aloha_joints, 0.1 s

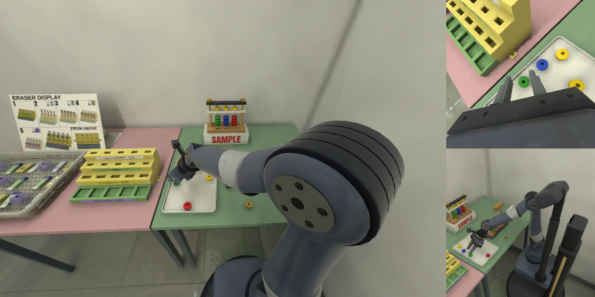R joints -36 16 101 33 29 -48, 420 335 63, 32 56 -77, 87 -50 0, 38. Torso joints 304. Base. Camera 25 151 539, 76 -3 -65, -3 -100 0
[-0.629, 0.284, 1.766, 0.568, 0.510, -0.836, 0.34, 0.304, 0.000, 0.000, 0.000]

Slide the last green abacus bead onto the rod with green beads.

[-0.628, 0.287, 1.770, 0.576, 0.505, -0.845, 0.34, 0.304, 0.000, 0.000, 0.000]
